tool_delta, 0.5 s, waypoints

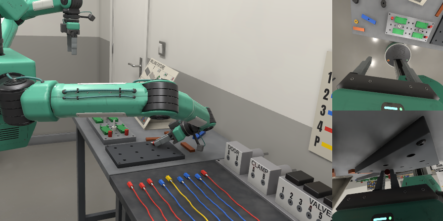R 0 516 1276, -79 57 21, -25 0 -97, 15. L -399 214 1541, 0 100 -1, 42 0 -91, 92. Base. Camera 549, 2 29 96, 100 -6 0

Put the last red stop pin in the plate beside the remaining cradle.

R423487473505513453493 L500500500 B500500500
